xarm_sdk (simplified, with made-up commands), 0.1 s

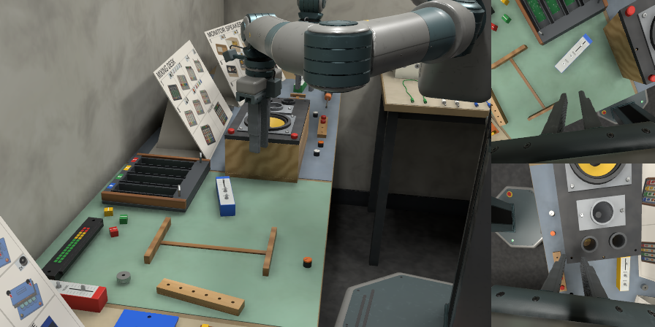R 473 -137 954, 2 4 -100, 100 -10 1, 32. L 445 379 963, 0 0 -100, -16 -99 0, 26. Base. Camera 76 1471 1451, 31 -85 -42, -94 -35 1
right.set_servo_cartesian([473.0, -137.4, 953.9, 179.3, -2.3, 84.4])
right.set_gripper_position(216)
left.set_servo_cartesian([445.2, 378.6, 963.4, 179.9, 0.2, -9.2])
left.set_gripper_position(176)
base.move(0.0, 0.0, 0.0)

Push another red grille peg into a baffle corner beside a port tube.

right.set_servo_cartesian([448.3, -209.0, 936.0, 179.9, -0.9, 94.2])
left.set_servo_cartesian([445.3, 378.5, 963.5, 180.0, 0.2, -9.2])
base.move(0.0, -0.2, 0.0)
